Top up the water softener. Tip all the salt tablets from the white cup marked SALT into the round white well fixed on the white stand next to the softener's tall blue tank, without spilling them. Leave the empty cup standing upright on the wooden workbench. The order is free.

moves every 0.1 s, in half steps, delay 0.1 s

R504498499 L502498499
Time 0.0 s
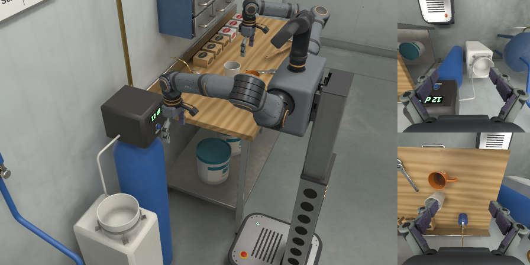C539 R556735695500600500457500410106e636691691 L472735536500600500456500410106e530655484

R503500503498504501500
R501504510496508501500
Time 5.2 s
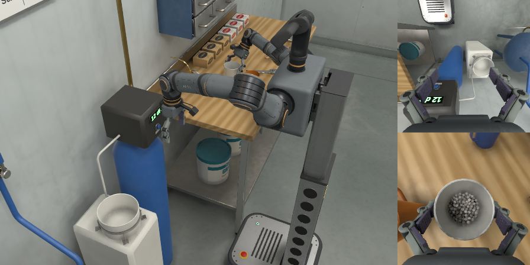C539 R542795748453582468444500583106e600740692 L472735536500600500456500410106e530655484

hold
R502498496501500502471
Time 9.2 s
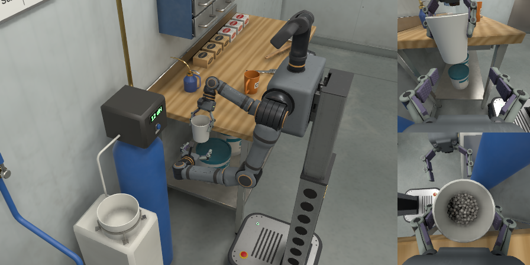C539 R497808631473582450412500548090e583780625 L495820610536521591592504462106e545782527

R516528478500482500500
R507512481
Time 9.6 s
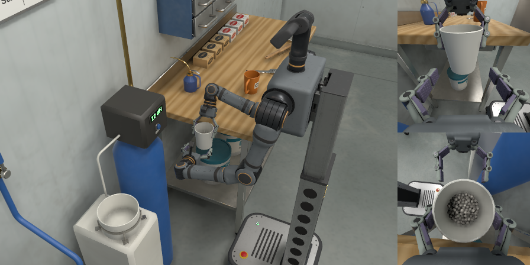C539 R500815628479582446407500536090e584780623 L495822613535521591593500464106e545782530

hold
hold
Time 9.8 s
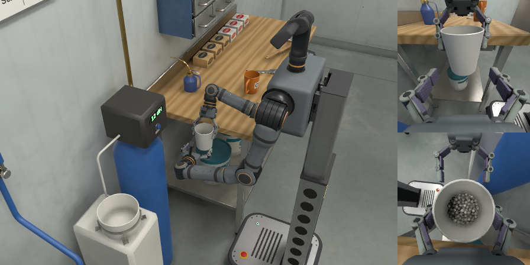C539 R500815627480582447407500536090e584780623 L495822613535521591593500464106e545782530

hold
R501496502
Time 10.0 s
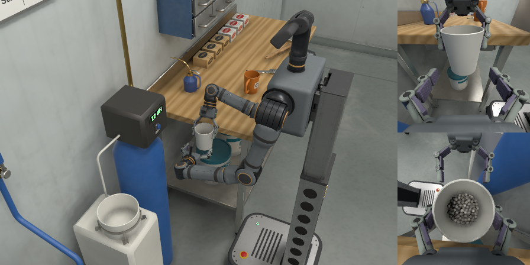C539 R500815627480582446407500536090e584780623 L495822613535521591593500464106e545782530

R501498502 L503496497
R503498503
hold
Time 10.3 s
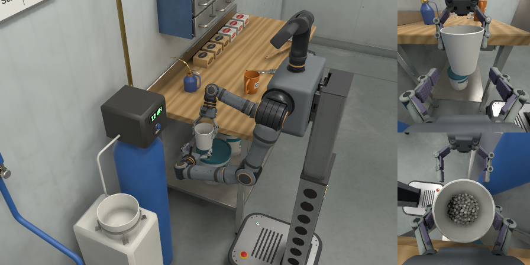C539 R500815627480582446407500536090e584780623 L495822613535521591593500465106e545782530

hold
hold
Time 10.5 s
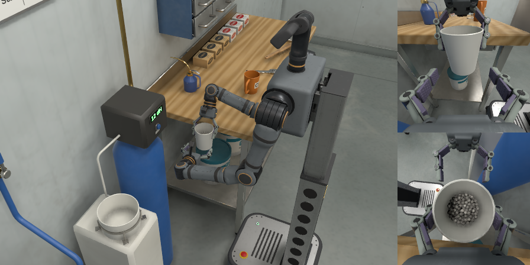C539 R500815627479582446407500536090e584780623 L495822613535521591594500465106e545782529

L505500509
L510502521
L517506544
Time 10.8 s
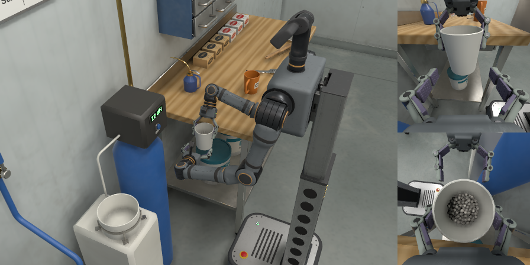C539 R500815627479582446407500536090e585780623 L495822613535521591593500465106e545782530

L524512561
L529514576
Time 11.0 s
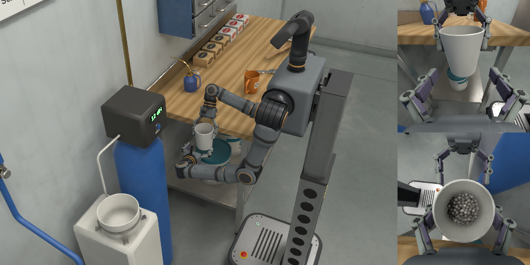C539 R500815627480582447407500536090e585780623 L496823616535521591593500464106e545782532

L532516579
L527512567
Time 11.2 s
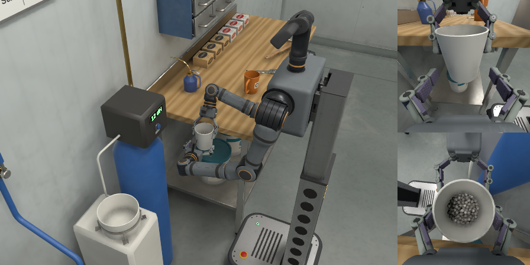C539 R500815628479582447407500536090e585780623 L498824622535520591593500464106e546781536

L521510551
L514506531
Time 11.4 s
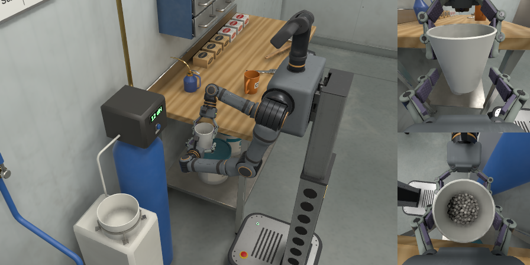C539 R500815628479582447407500536090e585780623 L500826628535520591593500464106e546781541

L507502517
hold
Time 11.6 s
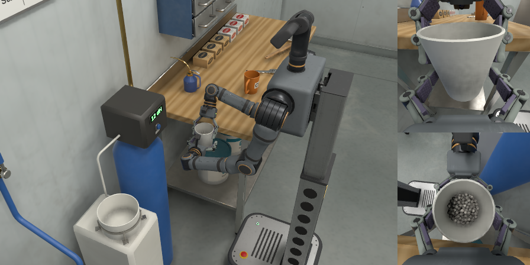C539 R500815628479582446407500536090e585780623 L502827632535520591593500464106e546780543

hold
hold
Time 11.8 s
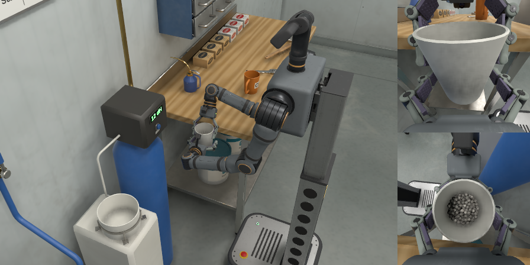C539 R500815628479582446407500536090e585780623 L502827633535521591593500464106e546780544

L502498499500500500462
hold
hold
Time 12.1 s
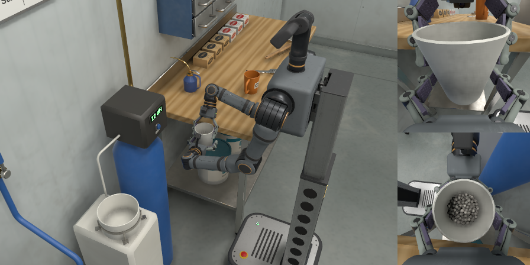C539 R500815628479582446407500536090e585780623 L502827633535521591593500465106e546780544

hold
hold
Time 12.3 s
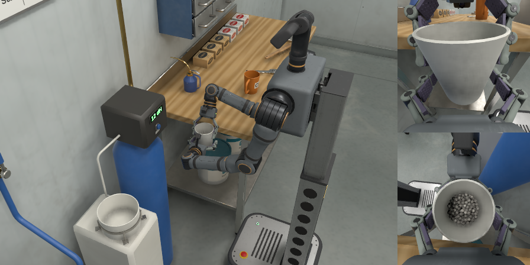C539 R500815628479582446407500536090e585780623 L502827633535521591593500464101e546780544

hold
hold
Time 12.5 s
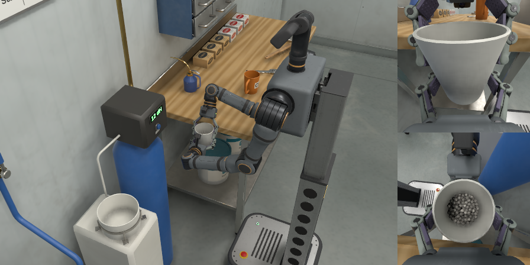C539 R500815628480582446407500536090e585780623 L502827633535521591594500465083e546780544

hold
hold
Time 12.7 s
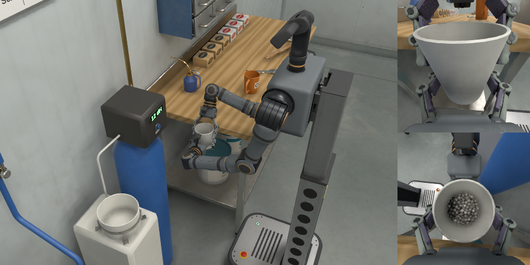C539 R500815628480582446407500536090e585780623 L502827633535521591593500464082e546780544

hold
R502498499500500500515
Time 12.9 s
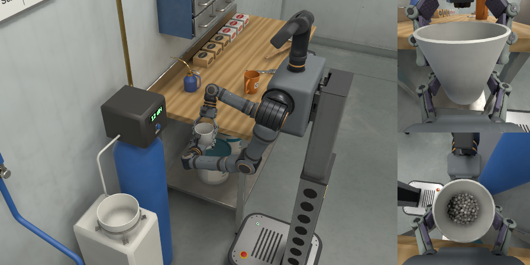C539 R500815628480582446407500536090e585780623 L502827633535521591593500464082e546780544

hold
hold
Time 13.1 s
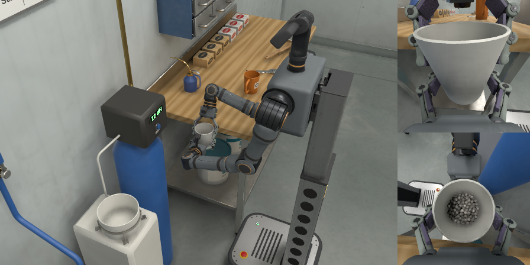C539 R500815628480582446407500536092e585780623 L502827633535521591593500464082e546780544

L503496500
R502498499
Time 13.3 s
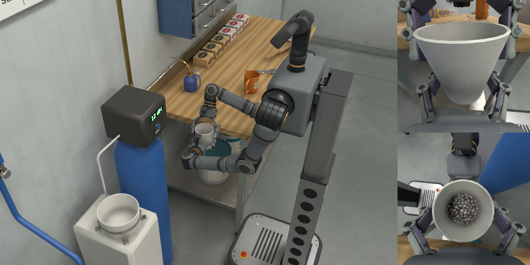C539 R500815628480582446407500536106e584780623 L502827633535521591593500464082e546780544

hold
hold
L500496494
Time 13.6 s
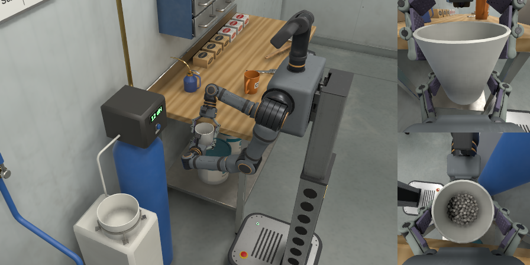C539 R500815628480582446407500536106e584780623 L502827633535521591593500464082e546780544

L498498489
L493498477
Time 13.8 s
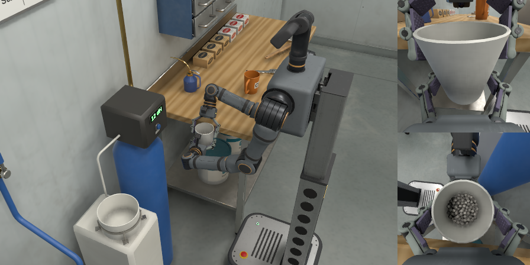C539 R500815628480582446407500536106e584780623 L502827632535521591593500465082e546780544

L489500467500498500500
L482502444500494500500
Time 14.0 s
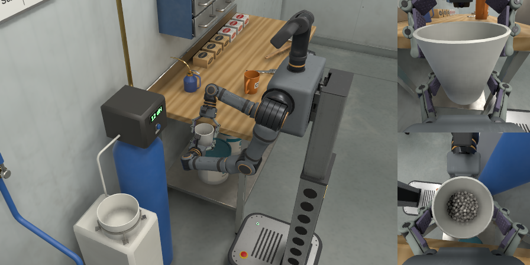C539 R500815628480582446407500536106e584780623 L501827631535521591594500465082e546780543

L473504420500490500500
L460504391500484500500
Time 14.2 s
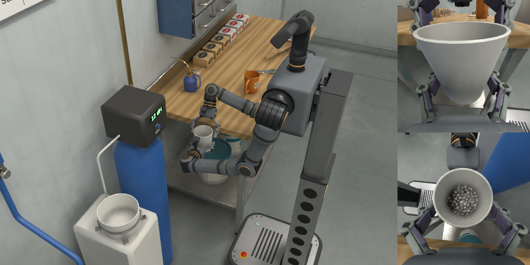C539 R500815628480582446407500536106e584780623 L500827626533521592594500466082e546781540

L451504368501478502500
L443498353501476502500
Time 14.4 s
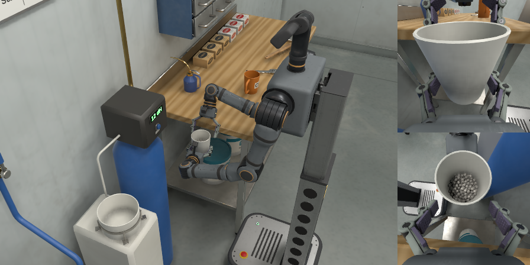C539 R500815628480582446407500536106e584780623 L496828617529521593596500471082e547782534

L436490348501474502500
L431480351500474500500
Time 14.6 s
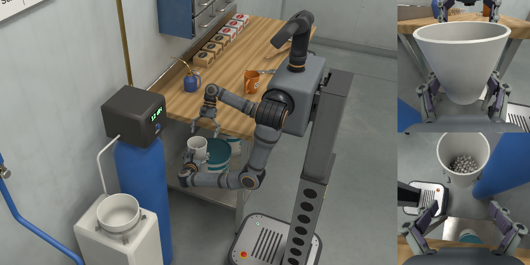C539 R500815627480582446407500536106e584780623 L491828605522521595597500478082e548782525

L425472353500472500500
L420462357500474500500
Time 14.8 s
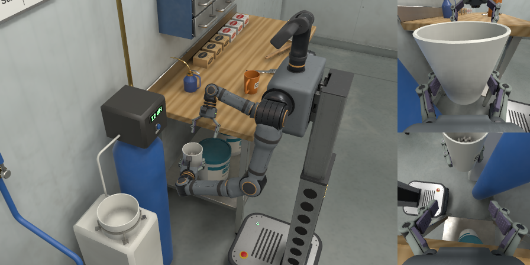C539 R500815627480582446407500536106e584780623 L485826592515521597599500485082e547781515

L418452361501474502500
L414444365500474500500
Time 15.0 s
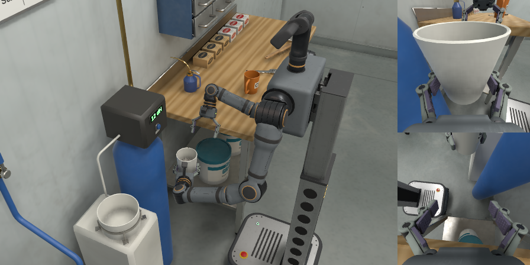C539 R500815627480582446407500536106e584780623 L478824580508522597600500492082e546779505

L411440371500474500500
L405436373497472500500
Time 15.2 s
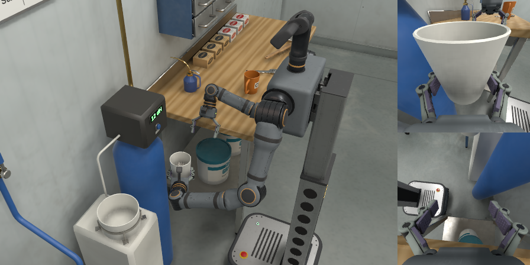C539 R500815627480582446407500536106e584780623 L471819569501522598600500499082e544775496

L402434376496472501500
L397434380493468501500
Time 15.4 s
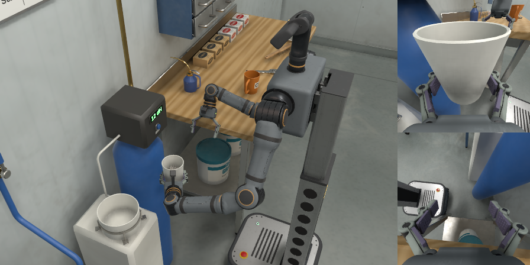C539 R500815627480582446407500536106e584780623 L463814558493523597600500507082e541770489

L394436382492466499500
L390442384489460499500
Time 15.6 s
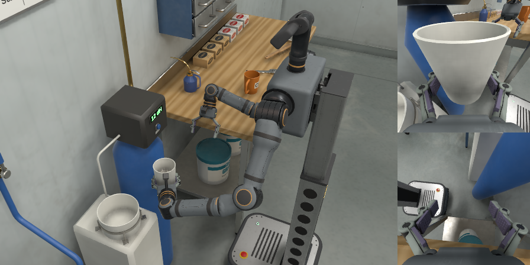C539 R500815627480582446407500536106e584780623 L455809548485525596599500515082e538764482

L387450383487456501500
L387462383484452503500
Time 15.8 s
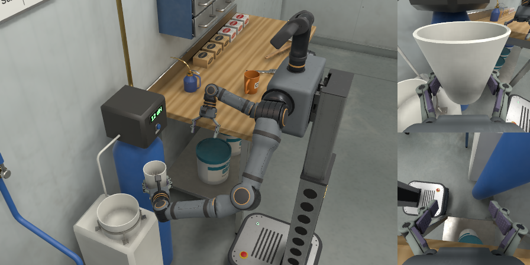C539 R500815627480582446407500536106e584780623 L445804539475528593597500526082e535759477

L386476385481448506500
L388492388477444510500
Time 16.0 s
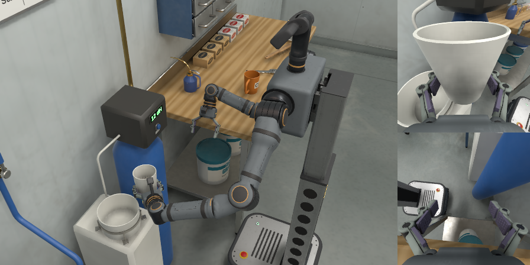C539 R500815627480582446407500536106e584780623 L436801529463532587592502538082e533754474

L391508391471442512500
L398524395468440515500
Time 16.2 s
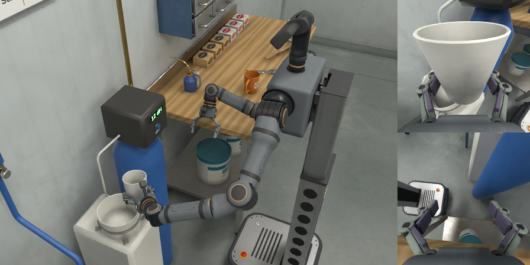C539 R500815627480582446407500536106e584780623 L426801520450536579586507551082e531751472

L405536400464442516500
L414544408459446517500
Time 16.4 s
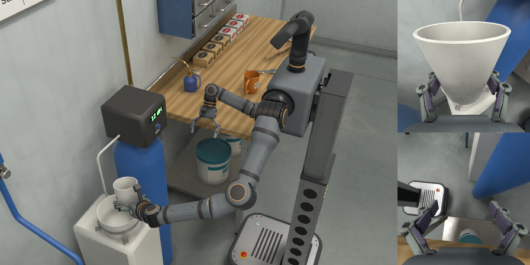C539 R500815627480582447407500536106e584780623 L418803512437540566576515563082e530750472

L422546417454454517500
L428540427448468519500
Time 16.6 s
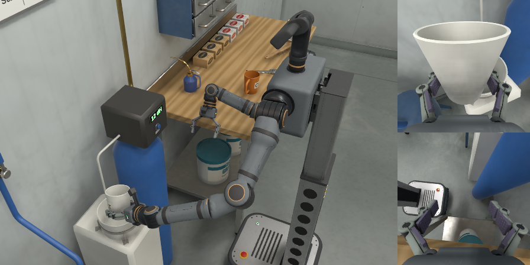C539 R500815627480582447407500536106e584780623 L410808504426544551565526571082e529753475

L433528439442482522500
L443508457439500521500
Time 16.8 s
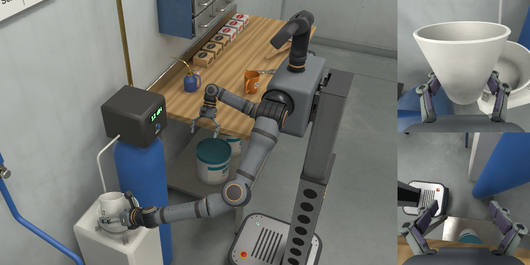C539 R500815627480582447407500536106e584780623 L404811498420546538557540572082e527756479

L452490473441514520500
L464480486445522519500
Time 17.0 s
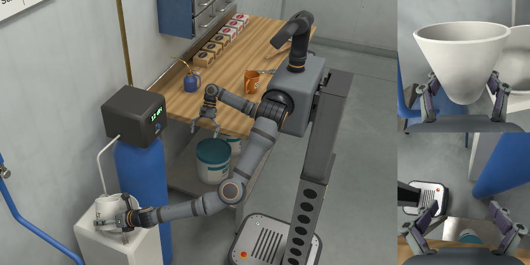C539 R500815627480582447407500536106e584780623 L399812495417547530554555563082e524758483

L472480495451524517500
L480484502455524515500
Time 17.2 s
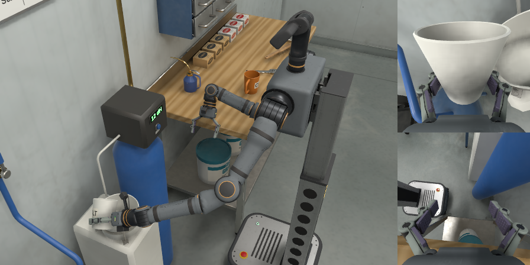C539 R500815627480582447407500536106e584780623 L396811493416547528555567550082e521757485

L484486503459522514500
L486490505462520512500
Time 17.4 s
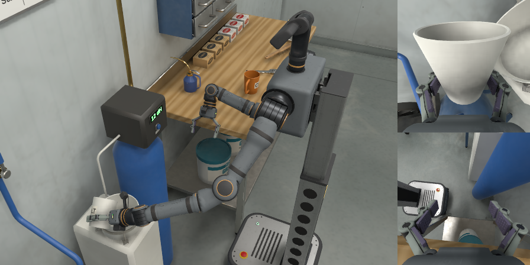C539 R500815627480582447407500536106e585780623 L394810494416547528555575537082e519757487

L488492508465518512500
L489496509467518511500
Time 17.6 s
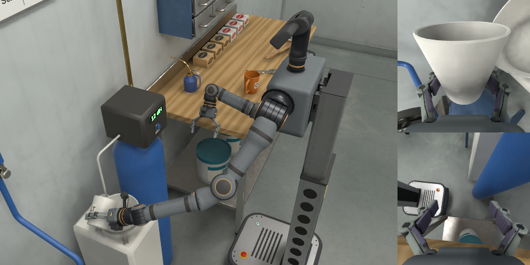C539 R500815627480582447407500536106e585780623 L392809494416547528554581525082e518757488

L492498512468518512500
L494500511470518511500
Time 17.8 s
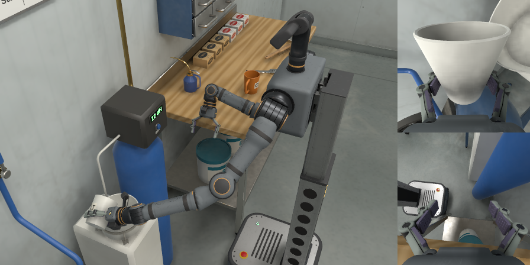C539 R500815627480582447407500536106e584780623 L391809495416547528552584514082e516757490

L495500512468518512500
L496502514467518511500
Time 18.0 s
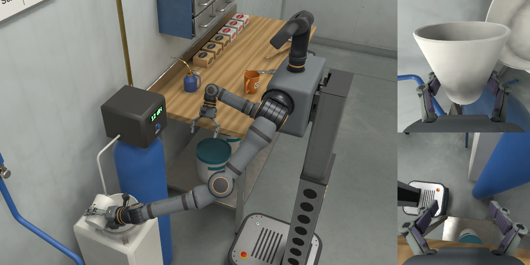C539 R500815627480582447407500536106e584780623 L390810495416547528550587504082e515757491

L496502517467518511500
L497500518468518509500
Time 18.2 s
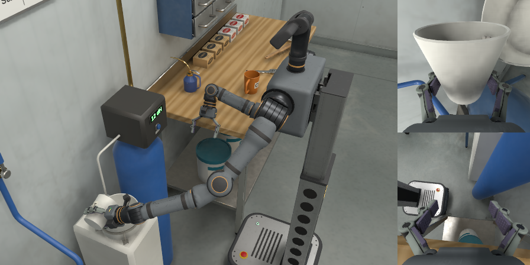C539 R500815627480582447407500536106e584780623 L390810496416547528547588493082e514757492

L497498518467518511500
L500494518467518511500
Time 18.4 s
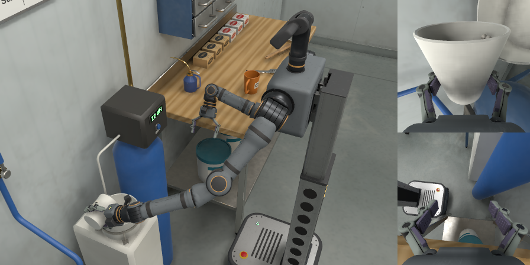C539 R500815627480582447407500536106e584780623 L389811498416547528544588482082e513757494

L503488521468518512500
L505484524468520512500
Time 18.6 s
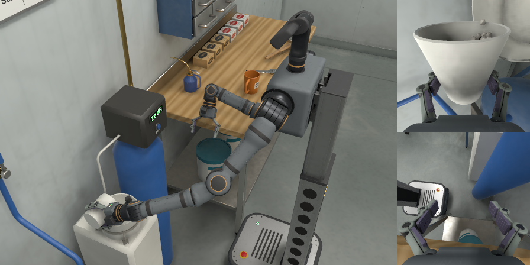C539 R500815627480582447407500536106e584780623 L389811499416547527540587471082e513757494

L505478527467520511500
L507476529465520512500
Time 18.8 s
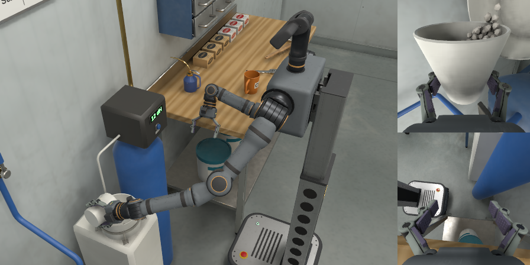C539 R500815627480582447407500536106e585780623 L389810501416547528535585461082e514758494

L509474532464520513500
L512474532464522513500
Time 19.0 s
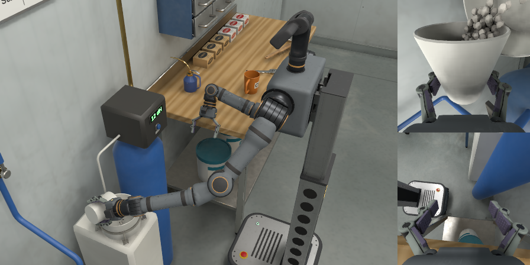C539 R500815627480582447407500536106e584780623 L389808504416547528530582450082e515759494

L513476533462522512500
L514478531465520512500
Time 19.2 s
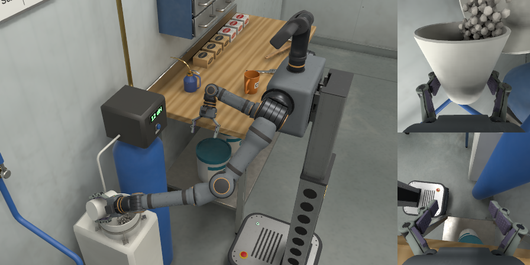C539 R500815627480582446407500536106e584780623 L390807506416547528523577440082e516759493

L512482526470518511500
L510486521478514508500
